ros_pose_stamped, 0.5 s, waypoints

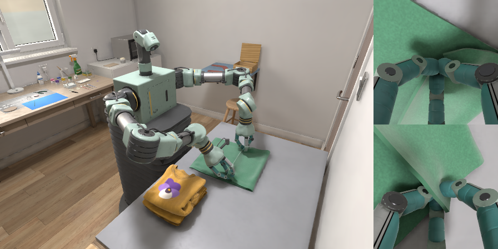R 540 -70 810, 61 20 -77, 49 -86 16, 0, tips 0 -5 147, 10 7 146, -4 4 148. L 516 155 806, 6 1 -100, 45 89 4, 1, tips 0 9 144, 6 1 141, -10 -4 142. Base. Camera 819 -759 1483, -51 70 -50, 82 58 -2
right_pose: {position: {x: 0.5401, y: -0.0700, z: 0.8101}, orientation: {x: -0.901, y: -0.268, z: -0.341, w: 0.010}}
right_gripper: {position: 0.0000}
right_thumb: {thumb_x: 0.0000, thumb_y: -0.0047, thumb_z: 0.1473}
right_index: {index_x: 0.0102, index_y: 0.0069, index_z: 0.1462}
right_middle: {middle_x: -0.0041, middle_y: 0.0038, middle_z: 0.1482}
left_pose: {position: {x: 0.5161, y: 0.1547, z: 0.8062}, orientation: {x: 0.233, y: 0.972, z: 0.011, w: 0.030}}
left_gripper: {position: 0.0008}
left_thumb: {thumb_x: 0.0000, thumb_y: 0.0092, thumb_z: 0.1438}
left_index: {index_x: 0.0055, index_y: 0.0005, index_z: 0.1414}
left_middle: {middle_x: -0.0095, middle_y: -0.0042, middle_z: 0.1423}
base: {forward: 0.0000, left: 0.0000, turn_left: 0.000}

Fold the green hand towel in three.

right_pose: {position: {x: 0.5381, y: -0.0720, z: 0.8078}, orientation: {x: -0.902, y: -0.266, z: -0.340, w: 0.009}}
right_gripper: {position: 0.0360}
right_thumb: {thumb_x: 0.0000, thumb_y: 0.0216, thumb_z: 0.1292}
right_index: {index_x: -0.0197, index_y: -0.0115, index_z: 0.1216}
right_middle: {middle_x: 0.0289, middle_y: -0.0167, middle_z: 0.1173}
left_pose: {position: {x: 0.5134, y: 0.1556, z: 0.8021}, orientation: {x: 0.233, y: 0.972, z: 0.006, w: 0.018}}
left_gripper: {position: 0.0118}
left_thumb: {thumb_x: 0.0000, thumb_y: -0.0087, thumb_z: 0.1323}
left_index: {index_x: -0.0144, index_y: 0.0082, index_z: 0.1269}
left_middle: {middle_x: 0.0137, middle_y: 0.0078, middle_z: 0.1266}
base: {forward: 0.0000, left: -0.0001, turn_left: 0.000}
